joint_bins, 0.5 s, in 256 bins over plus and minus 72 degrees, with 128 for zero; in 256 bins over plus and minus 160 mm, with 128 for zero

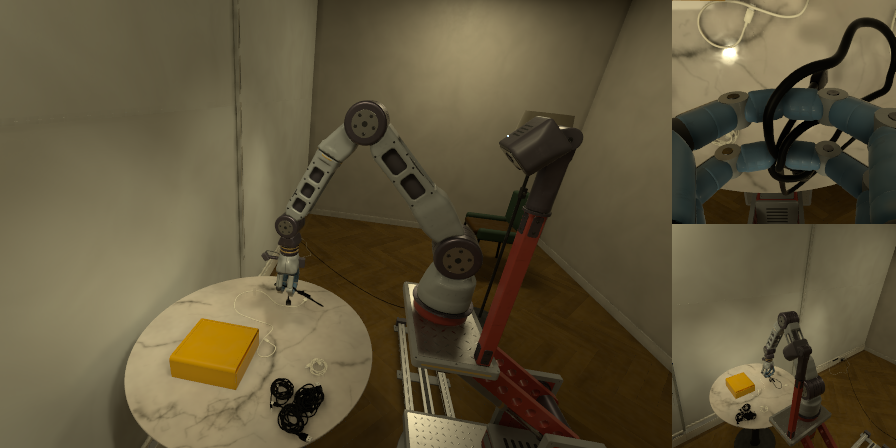R joints 6 38 117 1 26 82, 716 -51 188, 0 1 -100, 1 -100 -1, 0, tips 18 -5 131, 18 5 131, -18 5 128, -18 -14 129. Torso joints 504. Base. Camera 499 826 835, 8 -92 -39, -99 -13 9

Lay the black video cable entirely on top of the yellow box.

114 132 105 128 147 151 1 128 128 128 128 128 128 128 128 128 128 128 128 128 128 128 128
